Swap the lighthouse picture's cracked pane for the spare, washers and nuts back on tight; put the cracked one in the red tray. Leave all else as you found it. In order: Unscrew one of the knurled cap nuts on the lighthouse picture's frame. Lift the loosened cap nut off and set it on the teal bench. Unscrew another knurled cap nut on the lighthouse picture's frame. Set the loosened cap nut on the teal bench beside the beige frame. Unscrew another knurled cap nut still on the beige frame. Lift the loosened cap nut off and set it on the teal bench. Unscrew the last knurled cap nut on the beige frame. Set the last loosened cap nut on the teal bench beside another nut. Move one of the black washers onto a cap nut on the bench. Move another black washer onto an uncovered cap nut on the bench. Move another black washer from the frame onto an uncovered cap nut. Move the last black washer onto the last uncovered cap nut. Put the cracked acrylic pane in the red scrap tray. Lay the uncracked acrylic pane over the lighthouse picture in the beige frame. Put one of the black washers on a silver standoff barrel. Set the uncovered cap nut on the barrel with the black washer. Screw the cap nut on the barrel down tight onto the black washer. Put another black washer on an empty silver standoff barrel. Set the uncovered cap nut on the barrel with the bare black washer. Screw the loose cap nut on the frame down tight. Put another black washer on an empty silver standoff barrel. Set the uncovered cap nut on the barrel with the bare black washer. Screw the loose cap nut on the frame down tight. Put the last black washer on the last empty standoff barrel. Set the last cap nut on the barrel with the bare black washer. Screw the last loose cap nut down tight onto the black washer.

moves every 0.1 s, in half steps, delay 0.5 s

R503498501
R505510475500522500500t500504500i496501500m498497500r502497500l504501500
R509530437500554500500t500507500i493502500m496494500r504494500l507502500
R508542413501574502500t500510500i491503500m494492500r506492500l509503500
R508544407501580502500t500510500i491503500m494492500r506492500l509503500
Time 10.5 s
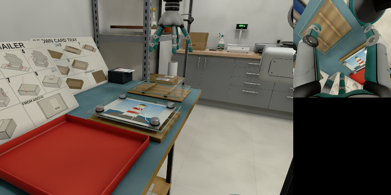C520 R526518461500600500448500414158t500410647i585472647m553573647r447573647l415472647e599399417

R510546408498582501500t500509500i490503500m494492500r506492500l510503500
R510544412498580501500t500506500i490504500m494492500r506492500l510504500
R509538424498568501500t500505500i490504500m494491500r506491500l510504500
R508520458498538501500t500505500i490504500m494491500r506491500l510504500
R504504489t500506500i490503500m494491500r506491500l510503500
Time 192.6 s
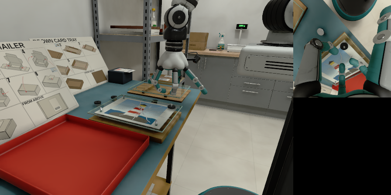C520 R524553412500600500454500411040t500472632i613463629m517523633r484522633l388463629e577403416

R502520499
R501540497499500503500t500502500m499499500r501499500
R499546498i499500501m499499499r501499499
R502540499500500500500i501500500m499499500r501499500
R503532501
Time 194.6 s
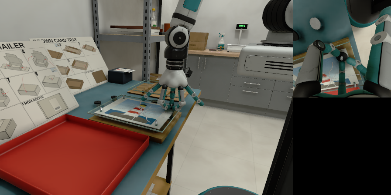C520 R524567411500600500483500402024t500478632i612464630m512516632r490514632l388463629e565411414

R504458503500512500500t500504498i498500501r502497497l498499498
R504442507500512500500i498501502m497496497r503496497l497499497
R505434520500512500500t500505497i494502504l498499498
R509452554500514500500
R510478589500514500500t500506496i495502504m497495496r504495496l499500499
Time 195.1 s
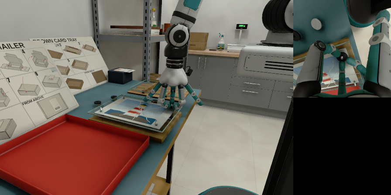C520 R525565411500600500481500402023t500480632i608465634m511516633r489515633l398467638e566410414

R509498603500514500500i493502504m496495496r505495496
R509510596500514500500l499500499
R508530561502514499500i496501502
R504544527502512499500i496502502
R502532508i495502502
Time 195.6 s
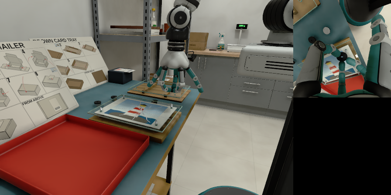C520 R526552419500600500469500405023t500480632i601467639m511516632r489514633l400468640e579403418

R503510501501502502500
hold
hold
R503524501502500499500
R504548500
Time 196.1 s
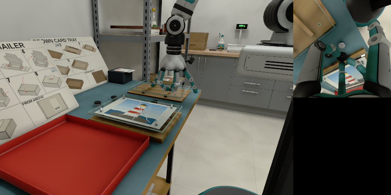C520 R527559436501600499458500409023t500480632i594470643m511516632r489514633l404469643e574405427

R504554500
R505548502
R505536502
R503524501t500505497i499500501m497496497r504496496l496499498
R502512499t500502499i499500500m499499499r501499499l499500499
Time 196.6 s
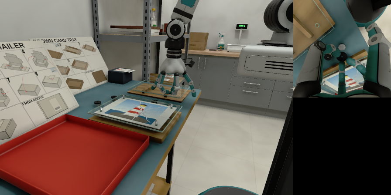C520 R527563436500600500458500409023t500480632i590471644m511516632r489514633l405469643e571407427

R503504501500502500500t500499500i500500499m500501500r500501500l501500500
R503498501i501500500
Rt500498500i501500500m501501500r499501500l503501502
Rt500496500i508497496m503503500r497504500l496499498
Rt500493500i513496492m505506500r495507500l489496492
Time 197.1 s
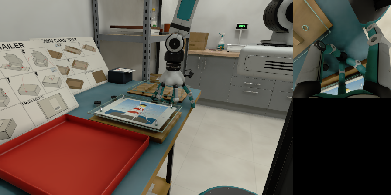C520 R528574436500600500457500409023t500480632i590471645m511516632r489514633l403469642e561415429

Ri513496492l486495490
Rt500497500i511496492r497505500l492497493
R503496501i508497494l493498495
R503484501i506498495
R503470501i504499497
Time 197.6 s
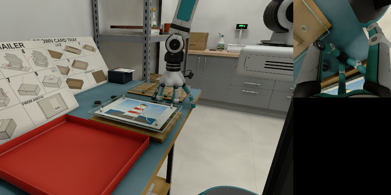C520 R528574436500600500457501410028t500476632i593470643m513518632r487517633l403469642e561415429

R503464501i503499498l494498495
R503462501
R503452501i503499498
R503438501
R502432499l498499498
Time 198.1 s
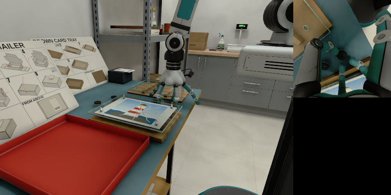C520 R528572436500600500457501410040t500472632i608465632m516522632r484523633l393465634e562414429

R502432499
R503432501
R503438501l499500499
R503462501
hold
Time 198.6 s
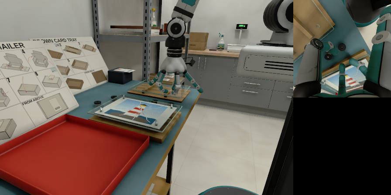C520 R528558436500600501457501410040t500472632i613463629m516522632r483523633l389464631e573406427

R501498502
hold
B499500500
B493500500
B481500500
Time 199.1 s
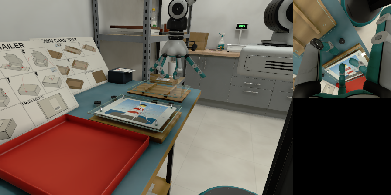C520 R528544436500600501457501410040t500472632i613463629m516522632r483523633l388464630e587400424

B468500501
B456500501
B447500501
B441500501
B439500501
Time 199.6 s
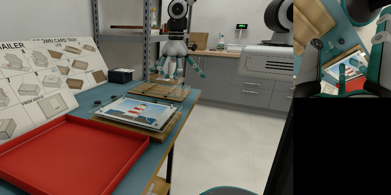C520 R529544435501600500457501410040t500472632i613463629m516522632r483523633l389464631e588400424

B439500501
B442500501
B449500501
B458500501
B469500501
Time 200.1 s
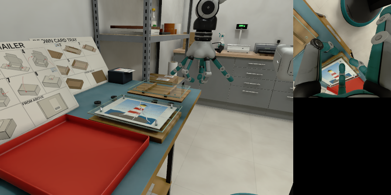C520 R553544420500600500457501410040t500472632i613463629m516522632r483523633l389464631e609399411

B482500500
hold
hold
hold
hold
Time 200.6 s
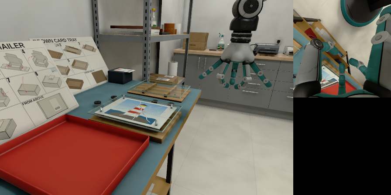C520 R577544406500600501457501410040t500472632i613463629m516522632r483523633l389464631e634400396

hold
hold
hold
hold
Rt500499501m501501501r499501501
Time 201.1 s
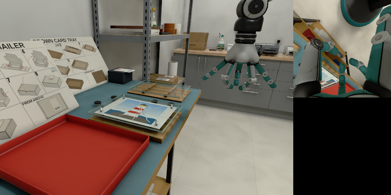C520 R578544405500600500457501410040t500472632i613463629m516522632r483523633l389464631e638400393

Rt500488509m507510509r493509509
Rt500470515m520527516r481527516
Rt500451514m528538514r473538514
Rt500453505m526536505r474536505
Rt500468498m519527498r481526498
hold
Rr495507498
